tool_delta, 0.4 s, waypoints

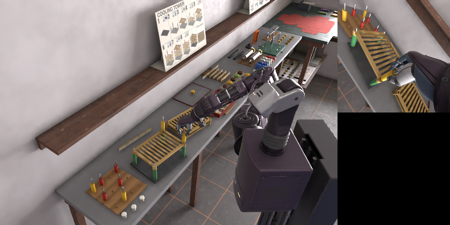R 79 930 1037, 0 100 0, -96 0 28, 11, tips 12 28 104, 20 51 105, 5 52 106, -9 36 47, -18 35 43. Base. Camera 1090, 0 61 79, 100 -1 0

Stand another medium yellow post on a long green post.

R500500512500500499489t500512496i499494498m500493497r501499501l500500500 B500500500
